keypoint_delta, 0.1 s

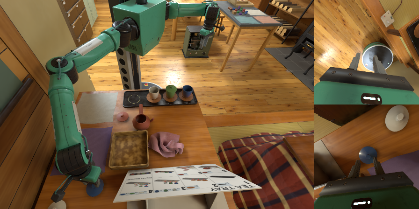R -251 653 131, -1 99 -13, -98 1 17, 40. L 348 506 1005, 0 100 0, -71 0 -70, 40. Base. Camera 725, 2 76 65, 100 -2 0

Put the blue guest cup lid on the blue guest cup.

R498504499499499497499499498 L500500500 B500500500
